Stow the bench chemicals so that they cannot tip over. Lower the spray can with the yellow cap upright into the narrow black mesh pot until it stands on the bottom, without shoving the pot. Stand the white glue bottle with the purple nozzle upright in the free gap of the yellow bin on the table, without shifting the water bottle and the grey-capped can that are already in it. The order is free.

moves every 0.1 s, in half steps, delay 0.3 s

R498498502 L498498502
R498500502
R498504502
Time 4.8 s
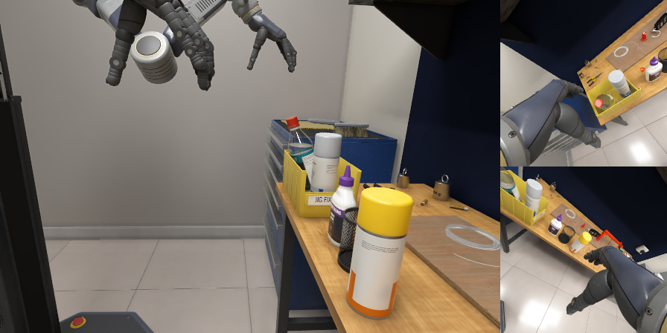C516 R471499347500600500600500505096t515488623i521606624m504606625r487607622l472604602e397501315 L514487463500600500400500495096t515512623i521394624m504394625r487393622l472396602e442486432

R498510502e502510500 Le506504501
R498514502e504516496 Le510506499
R498518502e504520496 Le512508499
R498522502e502524498 L498496502e514508499
R496526502e502528498 Le516508500
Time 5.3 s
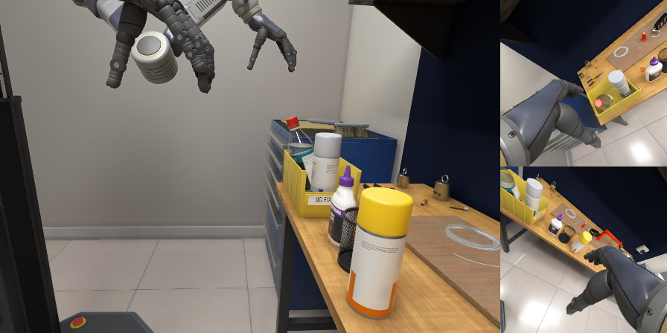C516 R471501347500600500600500505096t515488623i521606624m504606625r487607622l472604602e397503315 L514487463500600500400500495096t515512623i521394624m504394625r487393622l472396602e443487432

R496530502e502532498 Le518510500
R498532502e502534498 Le518510500
R498536502e502536498 Le518510500
R498538502e502538498 Le520512502
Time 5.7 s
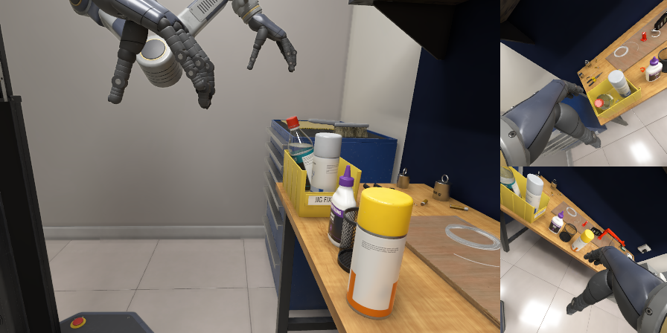C516 R471508347500600500600500505096t515488623i521606624m504606625r487607622l472604602e396509315 L514487463500600500400500495096t515512623i521394624m504394625r487393622l472396602e446489431

R498540502e502540500 Le520512502
R498540502e500542502 Le518510502
R498540502e498542502 Le518510502
R498540502e498540502 Le516510501
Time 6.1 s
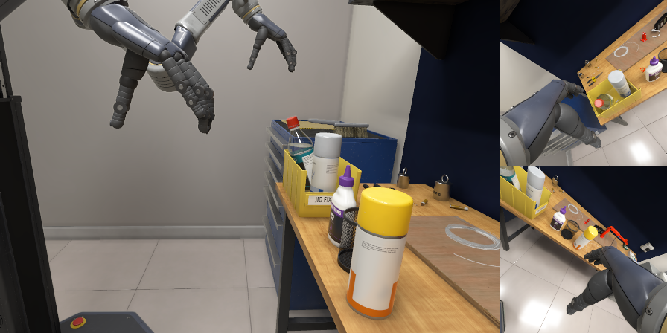C516 R471516347500600500600500505096t515488623i521606624m504606625r487607622l472604602e396518315 L514487463500600500400500495096t515512623i521394624m504394625r487393622l472396602e450492432

R498540502e498540502 Le516508501
R498540502e500540502 Le516508503
R498538500e502540498 Le514510503
R498534500e505538494 Le514510503
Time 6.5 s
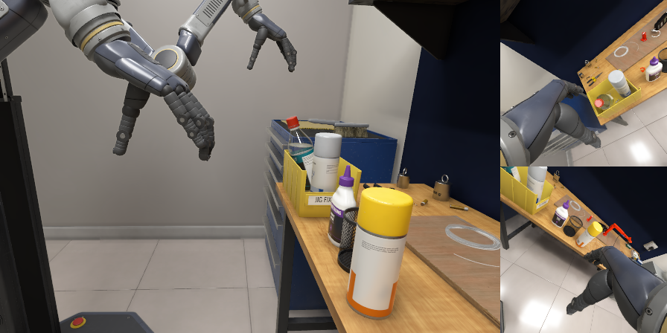C516 R471525347500600500600500505096t515488623i521606624m504606625r487607622l472604602e396527316 L514487463500600500400500495096t515512623i521394624m504394625r487393622l472396602e454494432

R498530502e509534491 L498500502e514508503
R498528502e509530493 Le512508503
R498524502e504526496 Le508506505
R498520502e502522498 Le506504503
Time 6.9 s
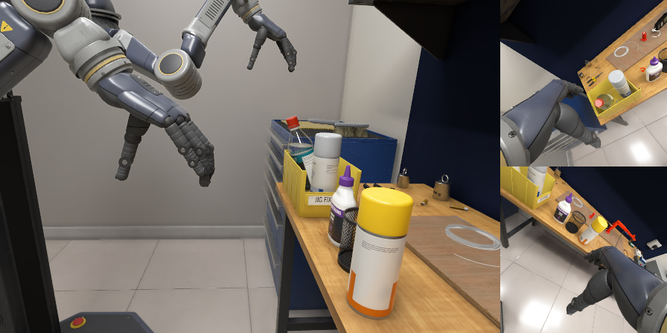C516 R471534347500600500600500505096t515488623i521606624m504606625r487607622l472604602e396536316 L514487463500600500400500495096t515512623i521394624m504394625r487393622l472396602e457496433

R498516502e500516500
R498512502e500512500
R498506502e500508500
Re502504500 L498502502
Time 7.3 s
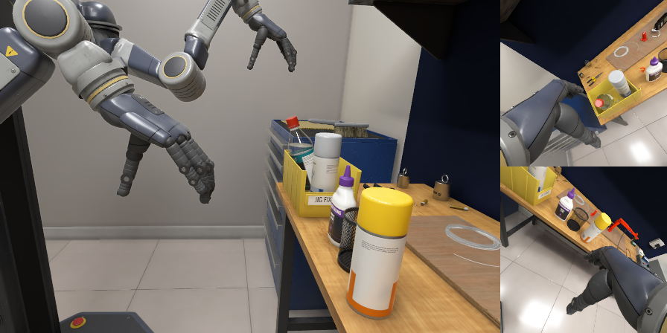C516 R471539347500600500600500505096t515488623i521606624m504606625r487607622l472604602e397541315 L514487463500600500400500495096t515512623i521394624m504394625r487393622l472396602e458497433

hold
hold
R512496501498500500500t500501501i500499501m500498500r500498500l500499501
R530492501t500505501i500495501m500495500r500495500l500497502
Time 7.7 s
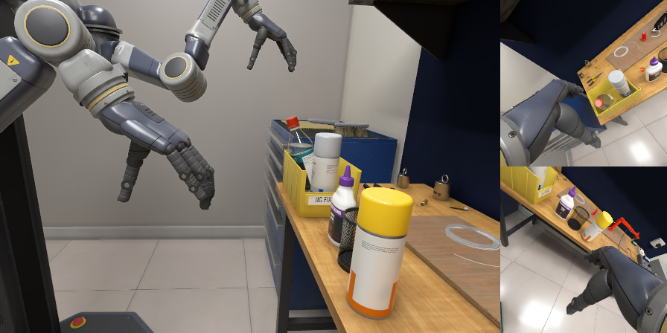C516 R471540347500600500600500505096t515488623i521606624m504606625r487607622l472604602e397542315 L514487463500600500400500495096t515512623i521394624m504394625r487393622l472396602e458497433

R554484501496500500500t500504501 L498500502
R576478503494500499500t500504501i500496501m500495500r500495500
R590474504494500499500t500507502i500497501m500499500l500498501e593448469
R596472503492500497500t500502500i500499500m500498500e590444478
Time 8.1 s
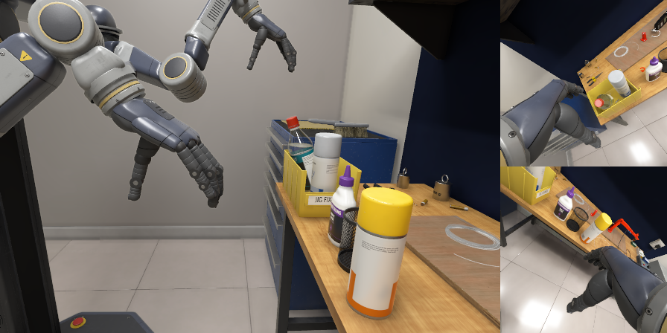C516 R480537347500600498600501505094t515492624i521601625m504602625r488602622l472602604e405538311 L514487463500600500400500495096t515512623i521394624m504394625r487393622l472396602e458497433

R596470503492500497500t500505501i500498500e587446492
R596470503492500497500t500508501i500496501m500498500e582448502
R598470503492500497500t500498500i500501500m500499500e578448507
R598472503492500497500t500496499e573450515
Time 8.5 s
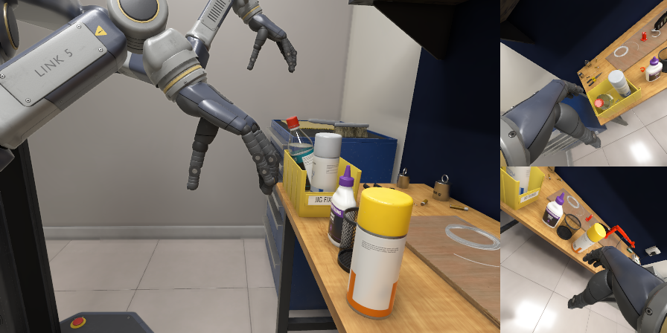C516 R499532347499600493600501505088t515496625i521599626m504600625r488600622l472600605e426526306 L514487463500600500400500495096t515512623i521394624m504394625r487393622l472396602e458497433

R598478503492500497500e566452520
R598482501492500497500e562454526
R598488501492500497500e559458534
R598494501492500497500e557460539
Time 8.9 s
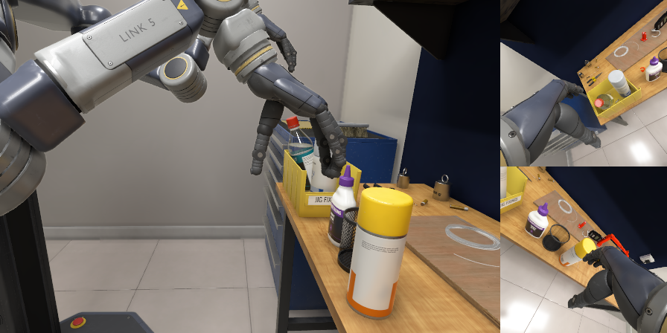C516 R525526347500599487600501505089t515495625i521599626m504599625r488600622l472600605e443514309 L514487463500600500400500495096t515512623i521394624m504394625r487393622l472396602e458497433

R584500500494500497500e547466539
R566506500494500497500e535476533
R538514498
R516520498
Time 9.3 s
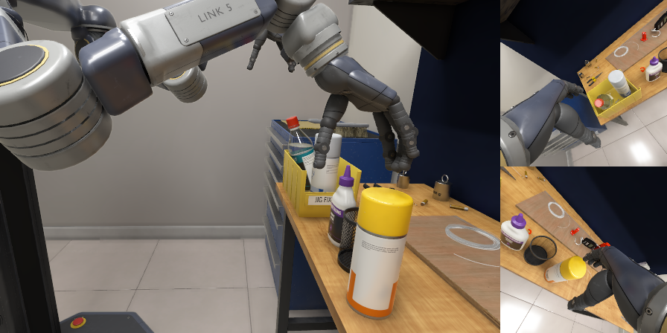C516 R543525348500599483600501505090t515494624i521600626m504599625r488600622l472600605e455505318 L514487463500600500400500495096t515512623i521394624m504394625r487393622l472396602e458497433

R502516496
R498508500
hold
hold
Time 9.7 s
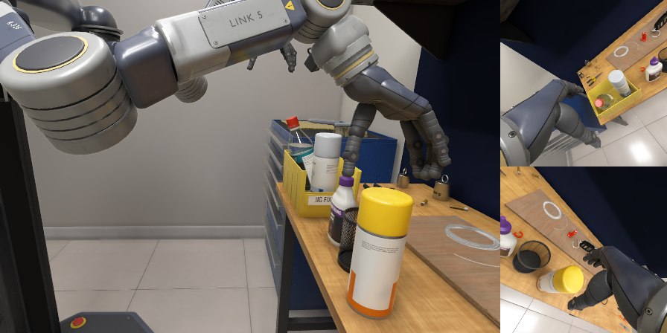C516 R549528347501598481600500505090t515494624i521600626m504599625r488600622l472600605e457504321 L514487463500600500400500495096t515512623i521394624m504394625r487393622l472396602e458497433

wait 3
R496498502
R494498501
hold
hold
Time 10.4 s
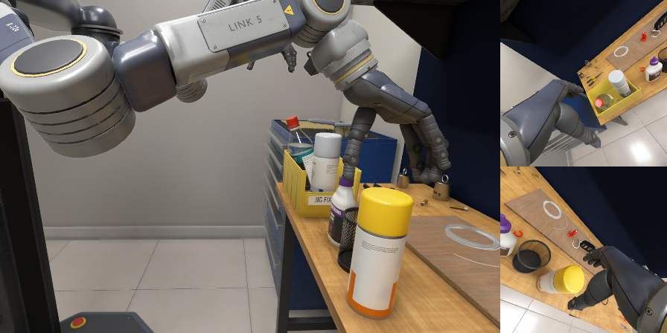C516 R549529347501598481600500505090t515494624i521600626m504599625r488600622l472600605e457504320 L514487463500600500400500495096t515512623i521394624m504394625r487393622l472396602e458497433

hold
R502508500t500498500i500502500m500503500r500503500l500501499
R504522500
R502542500r500502500
R500556500l501499501
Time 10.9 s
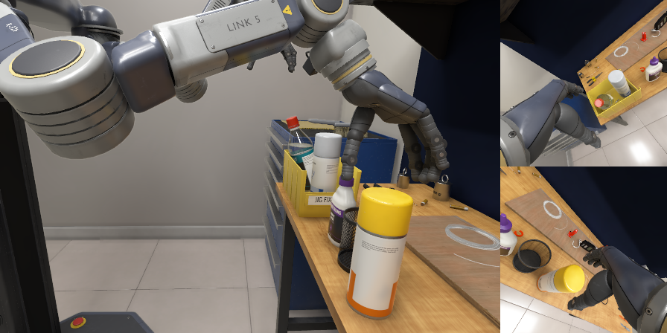C516 R549529347501598481600500505091t515494624i521600626m504599625r488600622l472600605e457505320 L514487463500600500400500495096t515512623i521394624m504394625r487393622l472396602e458497433

R498562500
R498558500
R498546502l500501500e496514504
R498530502
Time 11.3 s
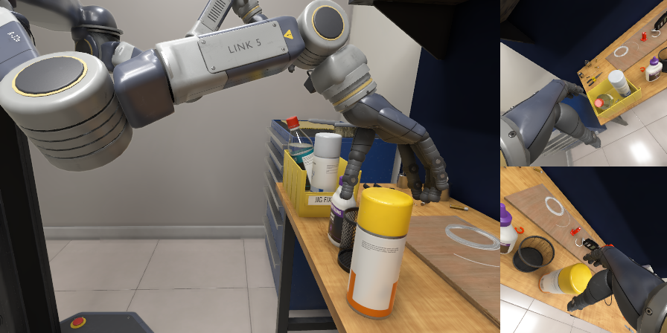C516 R550539347501598481600500505094t515492624i521602626m504602625r487602622l472601604e455511321 L514487463500600500400500495096t515512623i521394624m504394625r487393622l472396602e458497433

R496516502
R496506500500500502500
hold
R496502500i500499500
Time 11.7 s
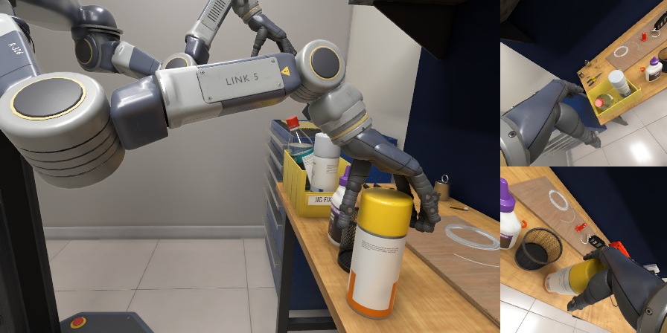C516 R550548347502598481600499505095t515492624i521602625m504602625r487602622l473600605e454514322 L514487463500600500400500495096t515512623i521394624m504394625r487393622l472396602e458497433

Rt500504500i500502499m500496500r500496500l500496502
Rt500512500m500488500r500488500l500489504
Rt500512500m500488500l500489504
Rt500511500i500501500m500488500r500489500l500491502
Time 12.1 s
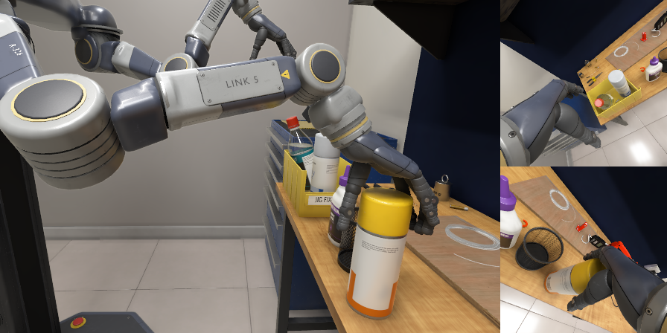C516 R550548347501598481600500506094t515492624i521601626m504602625r487602622l473599605e454513322 L514487463500600500400500495096t515512623i521394624m504394625r487393622l472396602e458497433

Rt500511500m500489500r500489500l500494501
Rt500506500i500492502m500499500r500501500l500504499
Rt501516500i499485503m500498500r500504500
Rt501528497i499480503m500494499
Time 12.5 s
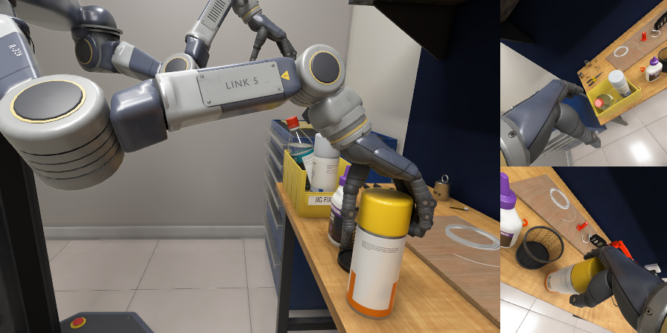C516 R550549347501598481600500505076t515506625i521605624m504590625r488589622l473587609e454513322 L514487463500600500400500495096t515512623i521394624m504394625r487393622l472396602e458497433

Rt502531495m500490498
Rt501532493i500490499m501483497r500498500l500498501
Ri500490499m501481497r500495500l500496501
Ri500489499
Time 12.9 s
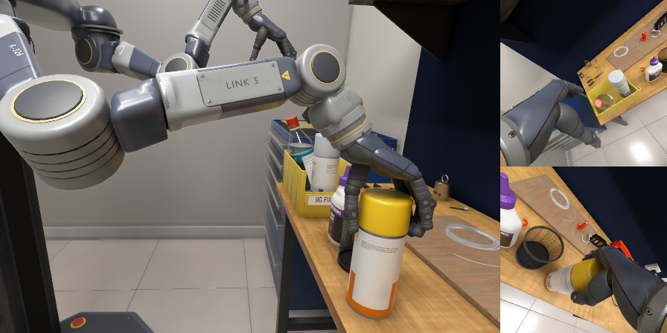C516 R550549347500598481600501505064t516512625i521591627m504591626r488591622l472592608e454513322 L514487463500600500400500495096t515512623i521394624m504394625r487393622l472396602e458497433

hold
hold
R498488500
R498474500
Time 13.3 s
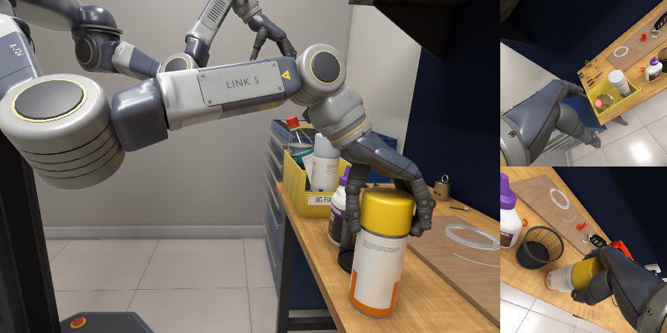C516 R550549347501598481600500505063t516513625i521591626m504591625r488586622l473588609e454513322 L514487463500600500400500495096t515512623i521394624m504394625r487393622l472396602e458497433

R498450502
R498430504
R497412506
R498400504
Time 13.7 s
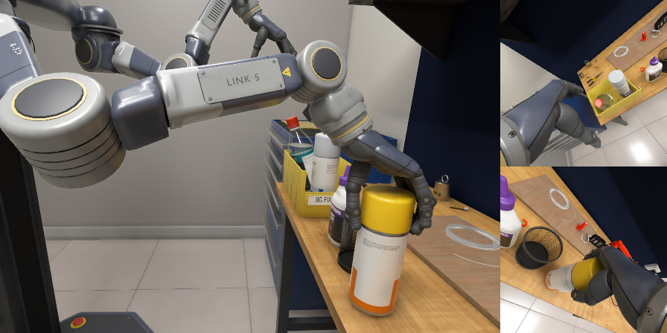C516 R550544347500598481600501505063t516513625i521591626m504591625r488586622l472588609e455511321 L514487463499600500400499495096t515512623i521394624m504394625r487393622l472396602e458497433

R498398504e522444502
R497404508t499530494e522442506
R500418522e523448516
R503434536
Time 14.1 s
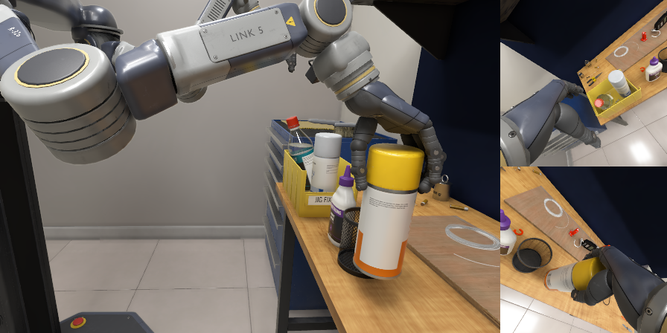C516 R550526347501598481600500505063t516513625i521591626m504591625r488586622l472588609e459501321 L514487463500600500400500495096t515512623i521394624m504394625r487393622l472396602e458497433

R507454557
R511472573
R513488580
R511500575
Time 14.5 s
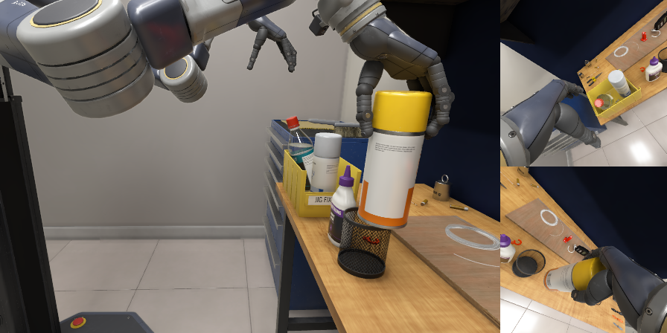C516 R551510352501598481600500505063t516513625i521591626m504591625r488586622l472588609e464492326 L514487463500600500400500495096t515512623i521394624m504394625r487393622l472396602e458497433

R507514559
R503526536
R500526518
R499518508e500508504
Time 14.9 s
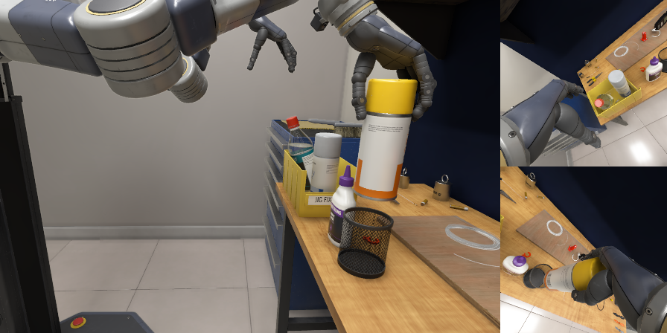C516 R554510369500598481600501506063t516513625i521591626m504591625r488586622l472588609e468490337 L514487464500600500400500495096t515512623i521394624m504394625r487393622l472396602e458497433

R498510502e500502500
R496502502
R496498502
Rt499530493i500490501m501481498
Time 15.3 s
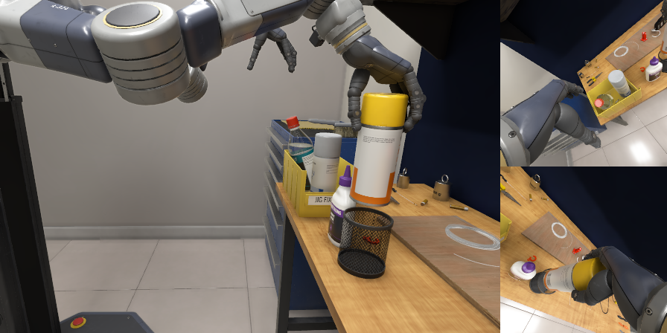C516 R555516373500598481600501505063t516513625i521591626m504591625r488586622l472588609e469492338 L514487463500600500400500495096t515512623i521394624m504394625r487393622l472396602e458497433

hold
hold
R500504502496500500500
R502514502492500499500
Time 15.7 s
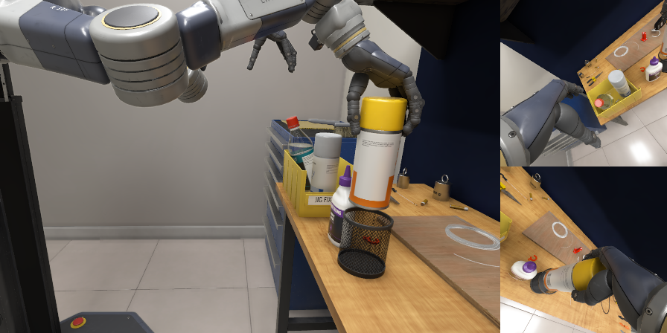C516 R555516373501598481600500505063t515513625i521591626m504591625r488586622l472588609e468493337 L514487463500600500400500495096t515512623i521394624m504394625r487393622l472396602e458497433

R502524504492500499500
R500530504
R498532502
R496534500
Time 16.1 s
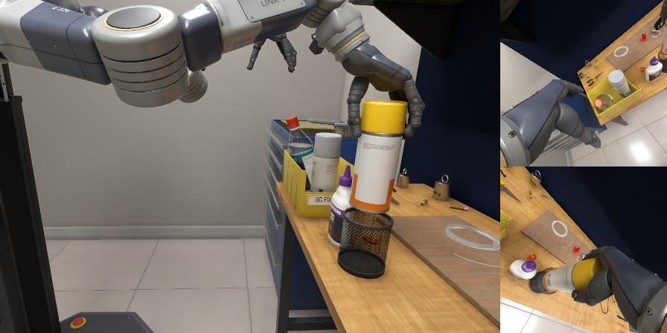C516 R556520373501597477600501505063t515513625i521592626m504591626r488586622l472588609e469494339 L514487463500600500400500495096t515512623i521394624m504394625r487393622l472396602e458497433

R496546500500500500500
R496558502e494526501
R498564502e492528501
R498562502e494528503
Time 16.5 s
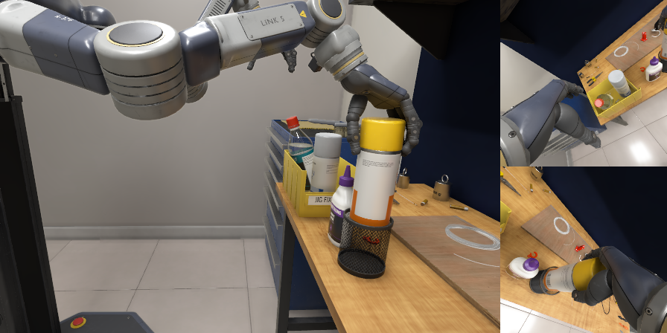C516 R556529373500597477600501505063t515513625i521592626m504591626r488586622l472588609e467499338 L514487463500600500400500495096t515512623i521394624m504394625r487393622l472396602e458497433

R498550500e494522503
R498532500
R496522500
R496516502
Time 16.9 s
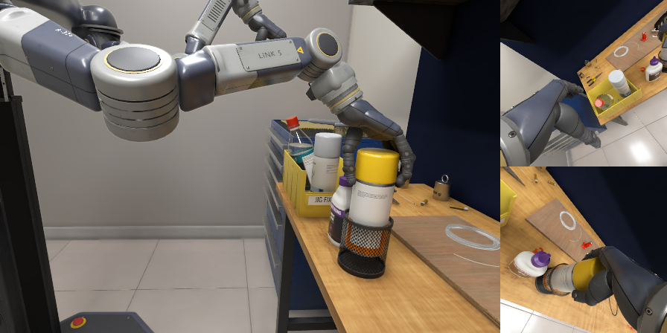C516 R556542373500597477600501505063t515513625i521592626m504591626r488586622l472588609e466505338 L514487463500600500400500495096t515512623i521394624m504394625r487393622l472396602e458497433

R498506502
hold
hold
R496498500t500522496i500493500m500486499
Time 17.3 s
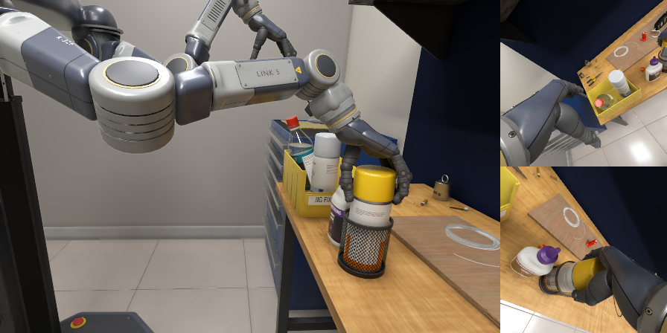C516 R556548373500597477600501505063t515513625i521592626m504591626r488586622l472588609e465507338 L514487463500600500400500495096t515512623i521394624m504394625r487393622l472396602e458497433

Rt500508499i500498500m500495500
Rt500499500i500501500m500501500r500501500l500501500
Rt500498500i500502500m500502500r500503500l500502500
Rt500497500i500503500m500503500r500504500
Rt500497500i500502501m500504500r500505500l500503499
Rt500484500i500511499m500510500r500509500l500508497
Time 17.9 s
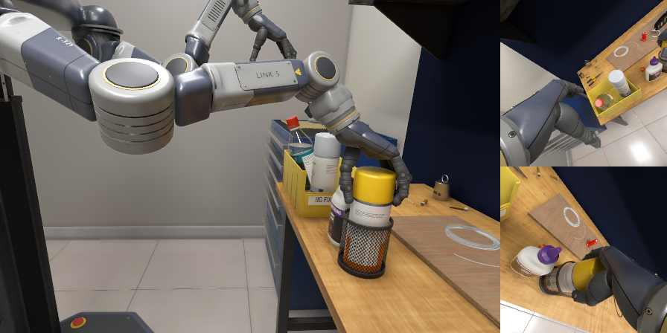C516 R556548373500597477600501505067t515511625i522593626m504593626r487587622l472589609e465507338 L514487463500600500400500495096t515512623i521394624m504394625r487393622l472396602e458497433

Rt500486500i499512498m500506500
Ri499511496m500502499
Rt500498499i499506497m500496499
Rm500496500
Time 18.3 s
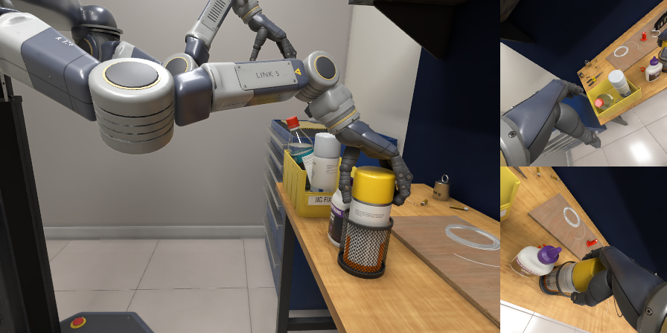C516 R556548373500597477600501505083t515502625i522601626m504600626r487594622l472593608e465507338 L514487463500600500400500495096t515512623i521394624m504394625r487393622l472396602e458497433

hold
hold
hold
hold
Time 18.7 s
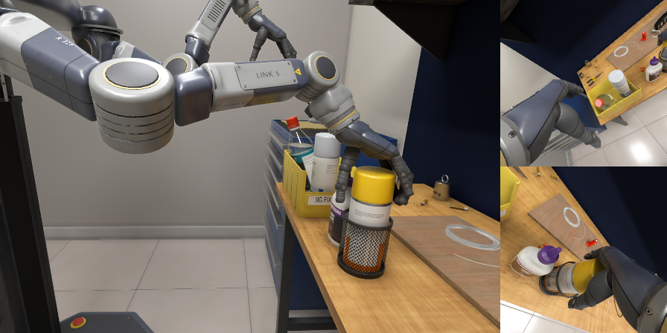C516 R556548373500597477600501505090t515497624i520606624m504597625r487597622l472597606e465507338 L514487463500600500400500495096t515512623i521394624m504394625r487393622l472396602e458497433

Ri501505498
hold
Ri501504498
Ri500501500
R498496502i500499501 L498500500t500496501i500504501m500504500r500504500l500503502
R498484502 L503506490498502500500t500489501i500512501m500512500r500512500l500509505e493498485
R496464500 L510514477498506500500i500512501m500512500r500512500e487494471
R492438495i500498501 L520524460498510500500t500487500i500512500m500512500r500512500l501509504e478494458
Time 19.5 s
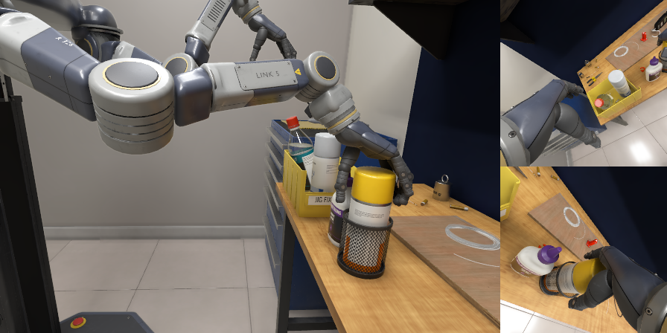C516 R556548373500597477600501505090t515496624i521607624m504597625r487597622l472597606e465507338 L514487463500600500400500495096t515511623i521395625m504394625r487394622l472396602e458497433

R487420489i500497501 L527534444496514498500t500488500i500511500m500512500r500512500l501510503e475504462
R470416477i500496501 L532542433496518498500t500487500i500511500m500512500r500512500l501509502e479514472
R453420461i500497500 L537546429496520500500t500493500i500510500m500511500r500511500l500508501
R439438448i500497500 L539548427496520500500t500495500i500504500m500505500r500505500l500506500
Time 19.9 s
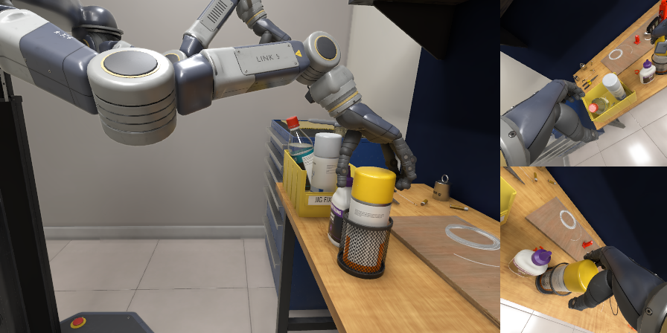C516 R554533371501597477600501505088t515496624i521603625m504597625r487597622l472597606e466503336 L519494453500600497400500504067t515494624i521413626m504412625r488412622l473410609e454497425

R429456439i500497500e466500435 L539548427494518497500t499500500i500500499m499500500r500503500
R424468435 L539548427494518497500t500491500i500504500m500501500
R422472432i500498500 L539546425496520498500t500498500i500501500
R422472432 L539548427496520500500t501493499i500505500m500503499
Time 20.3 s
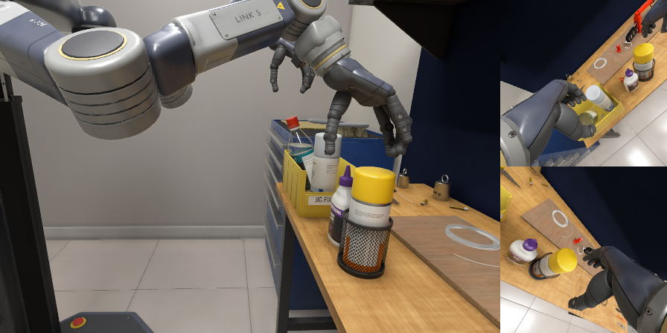C516 R540520359501597477600500505086t515497624i521598626m504597625r487597622l472597606e460501323 L529505436499600494402501519055t515489624i521419625m504419625r488419622l473418609e450501422

R422472434 L539548429494518499500t500502500i500499500m500501500
R422474434e447506449 L539546429494518497500
R424472435e444500451 L539546429494520497500i500498500
R422472432 L539546429494520497500t500501500
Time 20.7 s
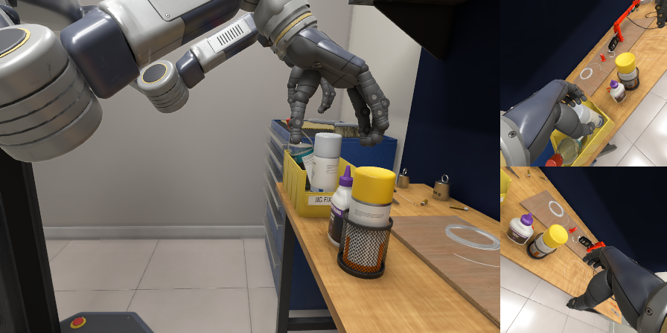C516 R525515345501597477600500505085t515497624i521597625m504597625r487597622l472597606e449504310 L537515421498600492405501532046t515483624i521423625m504421625r488420622l473418609e449503421

R422472434 L539546429494518497500
R427474439 L538542435494516497500
R435476446 L533536445494514497500
R451482461 L524524460496510498500
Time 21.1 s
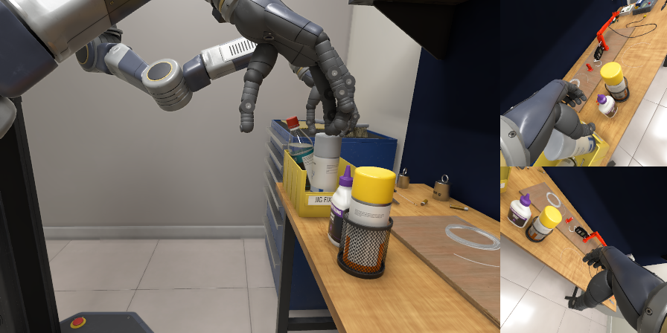C516 R508509330501597477600500505085t515496624i521597625m504597625r487597622l472597606e435506300 L546526404497599488411503546050t515486624i521421625m504420625r488420622l473418609e452501424

R470488477e470486481 L514514477498506498500
R485492489e476478482 L507506493498504498500
R492496495e485484489 L500500500
hold
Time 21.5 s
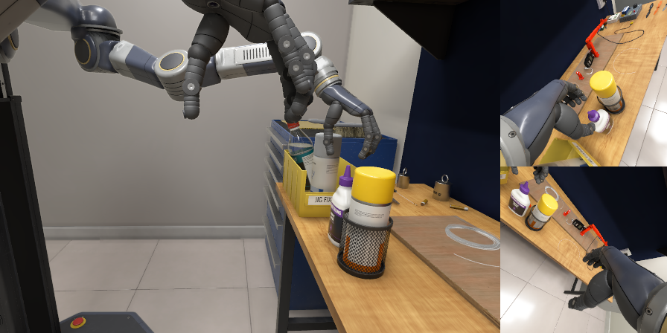C516 R498505320501597477600501505085t515496624i521597625m504597625r487597622l472597606e426506295 L552532393496599486416504554050t515486624i521421625m504420625r488420622l473418609e457495430

L498500502
hold
hold
hold
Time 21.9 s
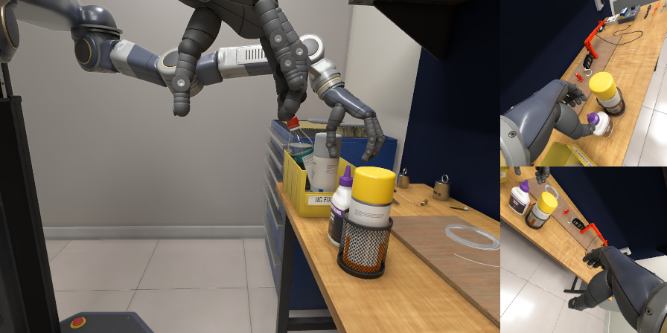C516 R497505320500597477600501505085t515496624i521597625m504597625r487597622l472597606e423504293 L552533393497599486416505554050t515486624i521421625m504420625r488420622l473418609e458494431

hold
L494496503
R498498504 L491496505
hold
hold
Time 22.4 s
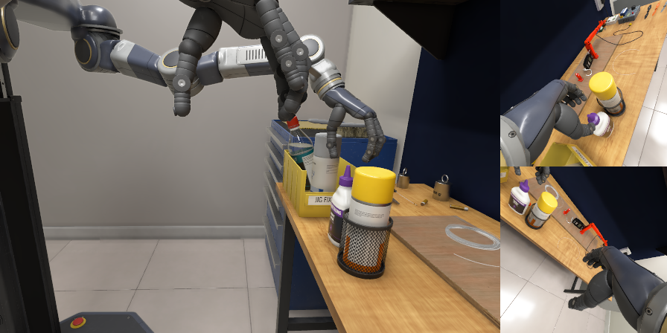C516 R497505320500597477600501505085t515496624i521597625m504597625r487597622l472597606e424504293 L552532393497599486416505554050t515486624i521421625m504420625r488420622l473418609e458495431

hold
L498510502t500499500i500501500m500501500r500501500l500501500
L500526502
L500546504
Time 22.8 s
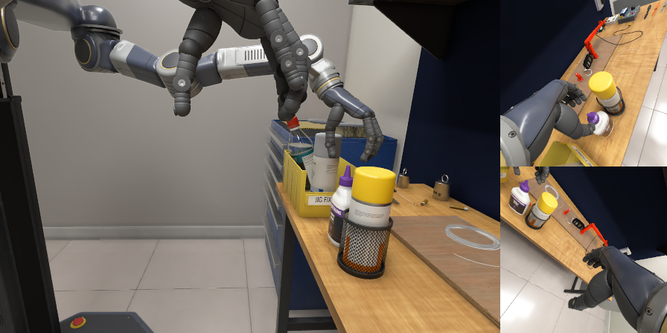C516 R497505320500597477600501505085t515496624i521597625m504597625r487597622l472597606e424504293 L552532393497599486416505554050t515486624i521421625m504420625r488420622l473418609e457495430

L500558504
L498552504
L496534502
L496516502
